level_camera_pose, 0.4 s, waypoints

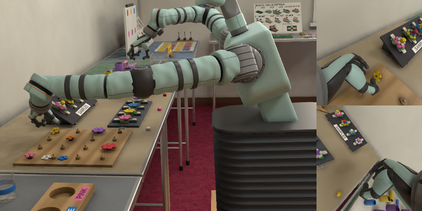R -97 301 1774, 0 100 0, -100 0 -4, 17, tips 14 18 90, 14 60 91, 6 36 62. L -367 414 1258, 35 82 45, 91 -19 -38, 20, tips 14 -17 91, 14 -62 91, 5 -37 63. Base. Camera 453, -1 28 96, 100 4 0
R476575694500600500400500496017t500500500i500500500m500500500 L408603564535582545591481462020t500500500i500500500m500500500 B500500500

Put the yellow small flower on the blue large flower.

Rm500500499 L411609568536581546590482461021t500499500i500501500
